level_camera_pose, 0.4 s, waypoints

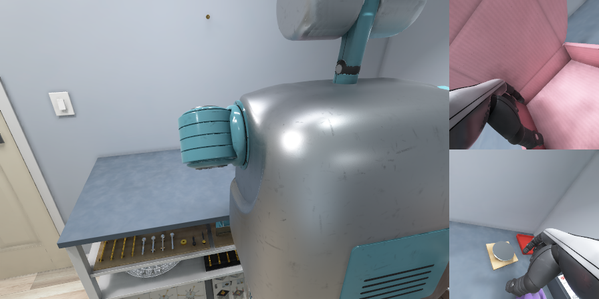R 535 420 976, -12 97 22, 49 -14 86, 44, tips 15 6 125, 15 87 126, 6 44 74. L 136 572 922, -7 100 -3, 39 0 -92, 49, tips 15 -3 124, 15 -91 125, 6 -44 75. Base. Camera 644, 0 48 88, 100 1 0
R634605494488597522549486586044t500500500i500500500m500500500 L534643480493600497539500408049t500500500i500500500m500500500 B500500500

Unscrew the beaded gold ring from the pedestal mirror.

R634605494489597522549486586044 L531650479494600497539500408049m500501500
